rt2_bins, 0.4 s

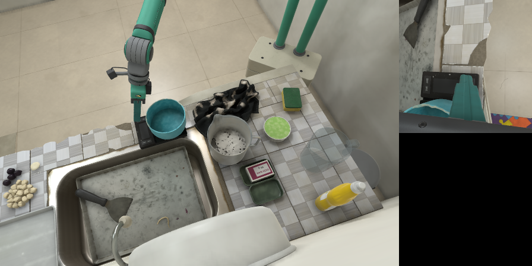R 635 -369 57, 41 -6 -91, -73 -61 -29, 0. Camera 915 91 856, -37 -24 -90, -47 88 -5

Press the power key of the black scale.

0 128 129 127 128 128 128 255
